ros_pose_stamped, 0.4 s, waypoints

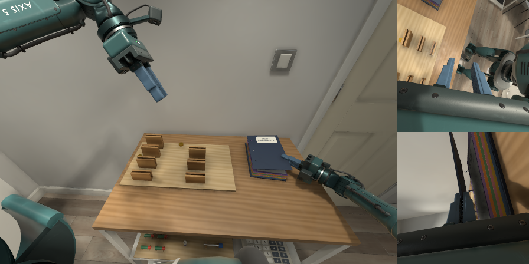R 656 -198 854, 51 85 -9, 2 -11 -99, 3. L 399 208 1199, -6 -56 -83, -91 -32 27, 32. Base. Head 17 37. Camera 112 26 1338, 76 24 -60, 30 -96 0
right_pose: {position: {x: 0.6560, y: -0.1977, z: 0.8542}, orientation: {x: -0.718, y: 0.170, z: -0.204, w: 0.643}}
right_gripper: {position: 0.0034}
left_pose: {position: {x: 0.3993, y: 0.2082, z: 1.1992}, orientation: {x: 0.800, y: -0.523, z: 0.136, w: 0.260}}
left_gripper: {position: 0.0324}
base: {forward: 0.0000, left: 0.0000, turn_left: 0.000}
head: {pan: 0.301, tilt: 0.648}

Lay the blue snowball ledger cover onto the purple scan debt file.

right_pose: {position: {x: 0.6560, y: -0.1964, z: 0.8463}, orientation: {x: -0.717, y: 0.169, z: -0.205, w: 0.645}}
right_gripper: {position: 0.0004}
left_pose: {position: {x: 0.3993, y: 0.2083, z: 1.1992}, orientation: {x: 0.800, y: -0.523, z: 0.136, w: 0.260}}
head: {pan: 0.298, tilt: 0.646}
